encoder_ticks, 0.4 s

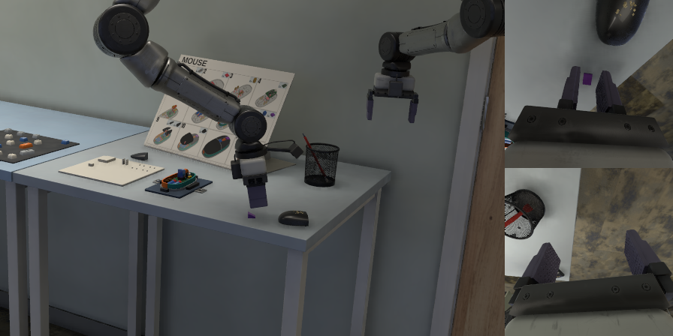R joints -57 7 2 133 5 -76 29, 55 -265 197, 0 0 -100, -43 -90 0, 94. L joints -10 37 -93 97 -10 -50 -12, -75 136 42, -7 -19 -98, -95 33 0, 26. Torso joints 701. Base. Camera -1479 734 542, 89 -37 -27, -36 -93 6
1403,2124,2069,3559,2106,1180,2379,94,1936,2469,993,3151,1932,1481,1910,26,701,0,0,2048

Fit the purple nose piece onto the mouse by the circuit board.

1403,2125,2069,3559,2107,1180,2379,94,1934,2462,998,3133,1931,1493,1916,26,701,0,0,2048
